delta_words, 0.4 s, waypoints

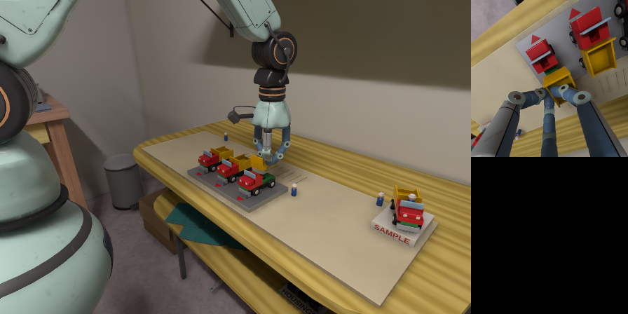R 80 279 606, 0 100 0, 31 0 95, 0, tips 0 -7 146, 9 5 146, -6 3 146. Base. Camera 384, -1 41 91, 100 2 0

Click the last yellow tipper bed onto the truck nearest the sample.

R right 3 down 12 near 3 tipaway 0 open 7t501513492i479487485m519492487 B500500500
